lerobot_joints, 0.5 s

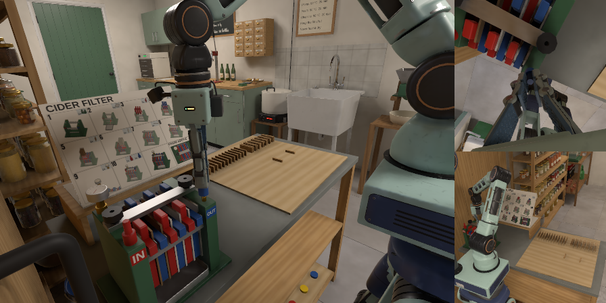R joints 8 36 62 112 -39 56 33, 371 280 250, 0 0 -100, 63 -78 0, 11. Torso joints 446. Base. Camera 23 571 486, 63 -67 -38, -74 -67 -4
{"j1.pos": 8.2, "j2.pos": 35.9, "j3.pos": 61.6, "j4.pos": 111.7, "j5.pos": -38.6, "j6.pos": 56.3, "j7.pos": 33.4, "grip.pos": 8, "t1.pos": 445.7, "forward.pos": 0.0, "left.pos": 0.0, "turn_left.pos": 0.0}

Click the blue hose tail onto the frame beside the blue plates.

{"j1.pos": 8.0, "j2.pos": 36.7, "j3.pos": 61.0, "j4.pos": 111.6, "j5.pos": -38.9, "j6.pos": 55.7, "j7.pos": 33.2, "grip.pos": 0, "t1.pos": 445.7, "forward.pos": 0.0, "left.pos": -0.2, "turn_left.pos": 0.0}
